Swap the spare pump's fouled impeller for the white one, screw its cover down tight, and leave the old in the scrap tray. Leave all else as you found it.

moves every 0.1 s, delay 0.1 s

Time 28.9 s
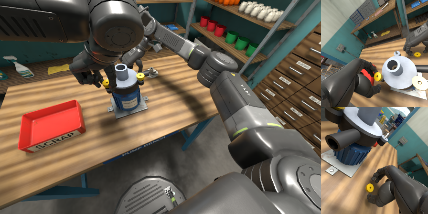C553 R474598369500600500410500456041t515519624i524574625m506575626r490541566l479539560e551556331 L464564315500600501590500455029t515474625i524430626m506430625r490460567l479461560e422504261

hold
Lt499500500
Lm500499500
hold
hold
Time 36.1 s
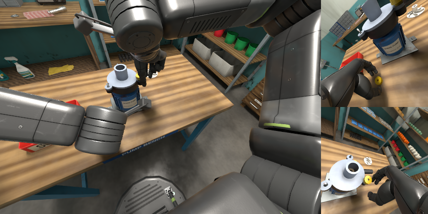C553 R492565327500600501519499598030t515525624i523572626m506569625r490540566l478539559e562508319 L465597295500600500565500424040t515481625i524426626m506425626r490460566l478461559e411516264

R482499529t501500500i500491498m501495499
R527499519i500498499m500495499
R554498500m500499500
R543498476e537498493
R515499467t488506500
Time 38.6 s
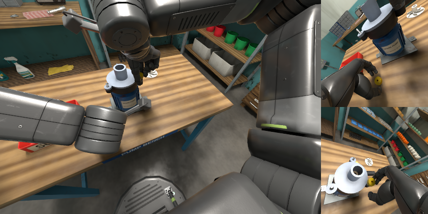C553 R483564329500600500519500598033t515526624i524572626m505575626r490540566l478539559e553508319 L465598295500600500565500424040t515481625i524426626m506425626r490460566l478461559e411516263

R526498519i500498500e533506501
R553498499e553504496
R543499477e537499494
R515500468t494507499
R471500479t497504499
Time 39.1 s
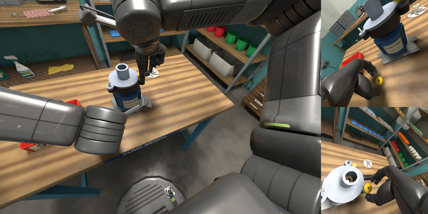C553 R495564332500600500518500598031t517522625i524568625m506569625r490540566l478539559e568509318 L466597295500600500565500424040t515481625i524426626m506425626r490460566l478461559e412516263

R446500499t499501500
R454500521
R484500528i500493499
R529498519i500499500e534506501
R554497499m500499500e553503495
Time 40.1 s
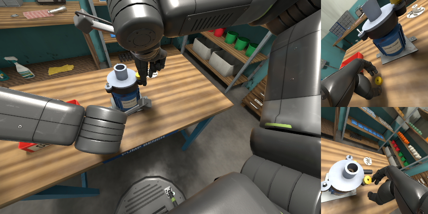C553 R492564328500600501519499598029t515525625i523571626m506568625r490540566l478539559e563507318 L465597295500600500565500424040t515481625i524426626m506425626r490460566l478461559e411516263

R500501506500485500500i500495499
R516500501500488500500t500499500
hold
hold
R498499500500500500500i500501500
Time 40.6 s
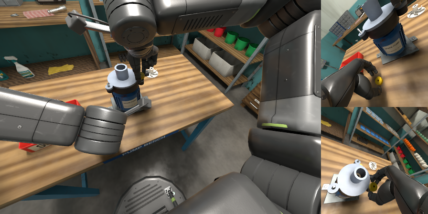C553 R488565331501600500504500600028t515525624i524568625m506568625r490540566l478539559e564510319 L465597295500600500565500424040t515481625i524426626m506425626r490460566l478461559e412516263

hold
hold
hold
R501498498
hold
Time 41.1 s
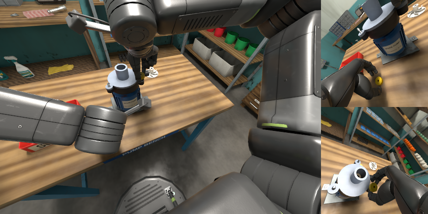C553 R488565331501600500504500600029t515525624i524569625m506568625r490540566l478539559e565510319 L465598295500600500565500424040t515481625i524426626m506425626r490460566l478461559e412516263

hold
hold
Rt500505500i500495500m500495500 Lt500504500i500495500m500496500
R499498499500501500500 Lt500505500m500495500
Rt500505500i500495500m500495500
R499499499500502500500t500499500i500495500m500501500
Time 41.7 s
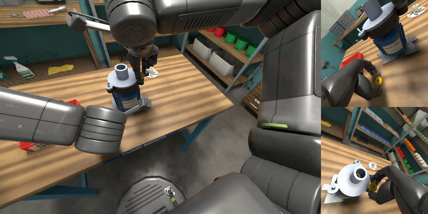C553 R488564331501600500505500600022t515528625i524565626m506565626r490540566l478539559e564510319 L465598295500600500565500424048t514485625i524422626m506421626r490460566l478461559e412516263

R499499498500503500500t501504499i500498499m500498499
R499499498500506500500t501510497i499496498m500495498r500500498l501500498e494495498
R499498498500516500500t501512497m500494498r500500497
R499498499501525500500i499495499l501501497e477485493
R499497499501523500500m500494498r500500497e479485492
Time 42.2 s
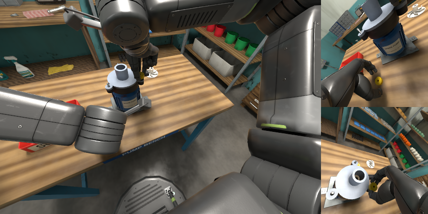C553 R488564331500600500520500598020t515530624i524564625m506565625r490540564l479539558e561508319 L465598295500600500565500424050t514486625i524421626m506421626r490460566l478461559e412516263

R499497499500511500500i499494499r500500497l501500498e490488492
R500496499500489500500t502511497m500493497r500500497l500500498
R500497499500471500500t502512497i499494498r500500497l500500498
R500496498500462500500t502513496i499494498l500500498
R500496498500463500500r500501497l500501498
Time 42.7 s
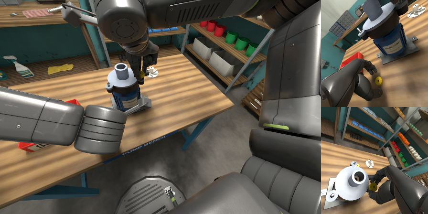C553 R488563331500600500512500599019t515529624i524563625m506564625r490540559l479540554e561504316 L466597295500600500565500424050t514486625i524421626m506421626r490460566l478461559e412516263

R500494498500475500500t502514496i499494498m500493498l500501498
R500490499t502511497m500494498l500501498 L499497499
R499487499t502510498i499495499r499501499 L499483499
R500485500l500501499 L499466499
R508488506500497500500r500501499 L500451499
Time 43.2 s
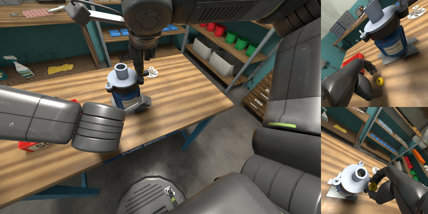C553 R488559331500600500483500599020t516529624i524564626m507564625r490541557l478541551e571508317 L466591295500600500565500424050t514486625i524421626m506421626r490460566l478461559e411513260

R519494515500494500500r500502499 L501445500
R530504526500490500500 L502443506e498475479
R535515532500488500500 L503445513e502478483
R536523533500487500500 L505450522500504500500e504485489
R534529531500487500500t500512497i499494498 L506456531500508500500e505493497
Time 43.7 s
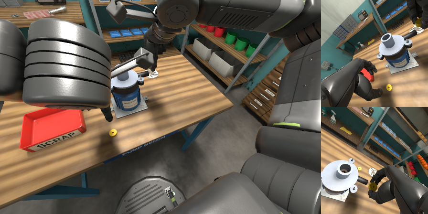C553 R499561342500600500469500595020t516529624i524564626m507564625r490543556l478542551e584516317 L466568299500600500565500424050t514486625i524421626m506420626r490460566l478461559e410504253

R529535526501489500500t500513496i499493498m499493498 L507462539500510500500e509497504
R523541520501492500500t501515495m499493497 L508467544500510500500
R515549512 L509472546500510500500
R507552506t501512497i499494498m500494498 L509476547501510500500
R502553501t501509497i499495498m500495498e502519504 L508486544501509500500
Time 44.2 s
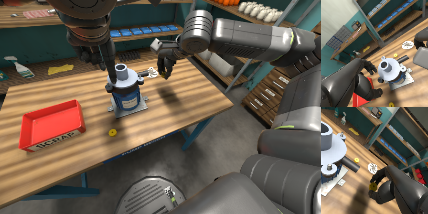C553 R511581353500600500457500590019t515530624i524563625m506564625r490543556l478542551e599532314 L470551319500600499552499415050t514486625i524421626m506420626r490460566l478461559e414502255

R500551499e500517503 L507499538501508500500
R500542499e498514504 L504516523501505500500
R500531499t501510498e499509503 L502528508
R499516498e499505502 L500531499
L500526497
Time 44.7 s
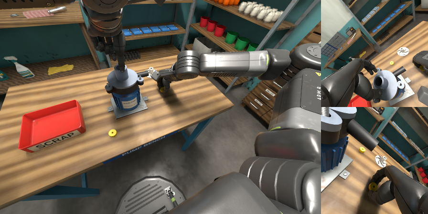C553 R511603353500600500457500590020t515529624i524563625m506564625r490543556l478542551e599540316 L473556332500600499544499410050t514486625i524421626m506420626r490460566l478461559e419507262

L499515498
hold
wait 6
R499499499
hold
hold
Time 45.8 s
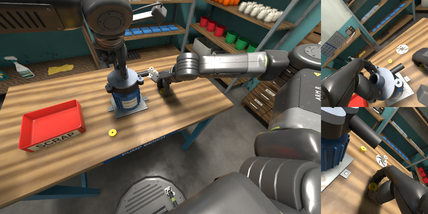C553 R511603353500600500457500590020t515529624i524563625m506564625r490543556l478542551e599540316 L473562332500600500544500410050t514486625i524421626m506420626r490460566l478461559e418510263

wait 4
Rt500505499i500498500m500498500 Lt501493500i500505500m500506500
Rt500499500i500499500m500499500
Ri500501500m500501500 Li500506500m500506500
Rt500499500i500502500m500502500 Lt500495500i500506500m500506500
Rt500498500i500503500m500503500 Lt500495500i500506500m500506500
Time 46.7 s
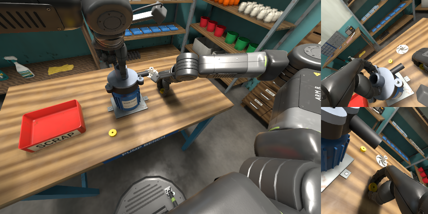C553 R511603353500600500457500590022t515527624i524564625m506565625r490543556l478542551e599540316 L473562332500600500544500410037t515480625i524427626m506427626r490460566l478461559e418510263

Rt500497500i500503500m500503500 Lt500500499i500501500m500506500
Rr500499501l500500501 Lt500493498i499504499m500504498r500500499
Ri500502500r500498504l500498504 Lt501484496i499507498m500506497r500500497l501500498
Rm500501500r500499503l500499503 Lt502477494i499510497m500508496
Ri500501500r500499506l501498505 Lt502478495i499509498r500500497l501499497
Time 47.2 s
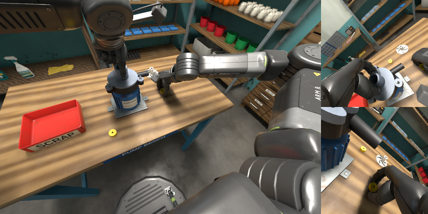C553 R511603353500600500457500590029t515525624i524568625m506569625r490541559l478540554e599540316 L473562332500600500544500410033t515478624i524430625m506430625r490460564l479460558e418510263

Rl500500503 Li498510498m500509497r500500497
Rr500500504l500500503 L499498498l500500498
R500488499r500500502l500500502 L499488498501501500500r500500497l500500498
R500471499i500501500r500500502 L499471498e503489494
R499452499l501500501 L492457499r500499497l500499498e501484489
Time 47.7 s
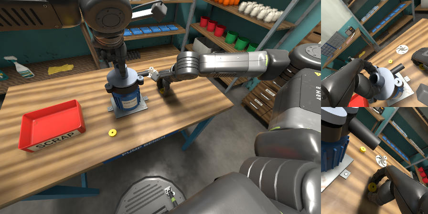C553 R511601353500600500457500590029t515524624i524569625m506569625r490541564l478540558e599540316 L473559332500600500543500410032t515477624i524429625m506430625r490460560l479460554e418510263

R499443498l501500501 L480453499e496485486
R496439497r500499501 L465462501t501480495r500499498l500499498e485493485
R491439495l500499501 L450479502e474502484
R481443490 L442493503e468507483
R471451484 L439501503r500499499l500500499
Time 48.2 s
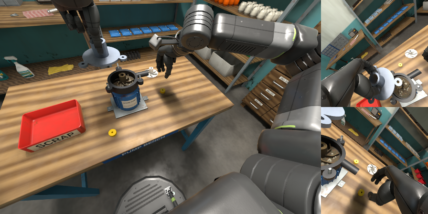C553 R509573352500600501457500590030t515524624i524569625m506569625r490540566l479539559e598530314 L458543333500600500543500410032t515477624i524429626m506430625r490459557l478459552e413505256

R461459478 L440501503
R454469474e458468508 L440502503
R450476472 L441501503r499499499
R449479471 L440501503
R453486473 L441501503e480512485
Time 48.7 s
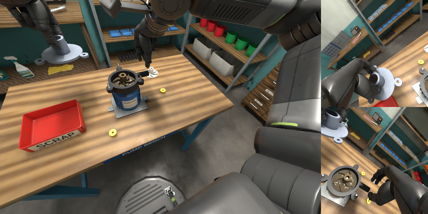C553 R489557341501600500457500590030t515524624i524569625m506569625r490540566l478539560e581515318 L428544335500600500543500410032t515477624i524429626m506430625r490458556l478459551e398511248

R459497477500499501500 L440502503e483511487
R471511483 L441501503e486510489
R483523490 L441502503
R492529495e489507506 L442501504
R498530498e495509506 L442501504
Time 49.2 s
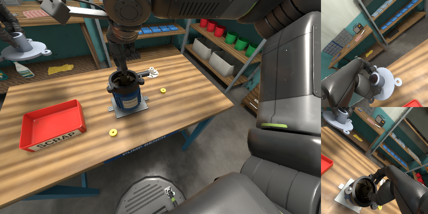C553 R474561333500600500456500590030t515524624i524569625m506569625r490540566l478539560e564510320 L399546337500600500543500410032t515477624i524429626m506430625r489457556l478459551e390517241

R501521498 L449500503
R502512499 L458501501
L474500501
L489499500
hold
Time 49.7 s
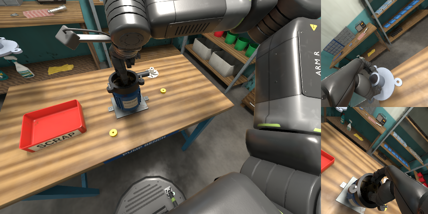C553 R473568332500600500456500590030t515524624i524569625m506569625r490540566l478539560e563513322 L378547339500600500543500410032t515477624i524429626m506430625r489457556l478459551e387522241

hold
hold
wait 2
L502498499
R502499499 L503498500
hold
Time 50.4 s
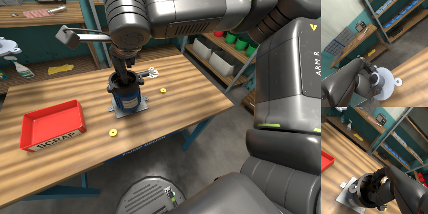C553 R473568332500600500456500590030t515524624i524569625m506569625r490540566l478539560e563513322 L378547339500600500543500410032t515477624i524429626m506430625r489457556l478459551e387522241

hold
R501499500 L501499499
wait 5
Rt500505500i500495500m501495500
hold
Rt500505500i499495500m500495500
